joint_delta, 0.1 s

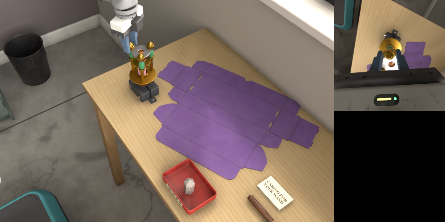R joints -3 39 81 0 59 -113, 682 31 200, 1 0 -100, 90 44 1, 31. Torso joints 482. Camera 292 -730 926, 36 51 -78, 82 -58 -1

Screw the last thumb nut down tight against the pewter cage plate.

R499500499496500208500
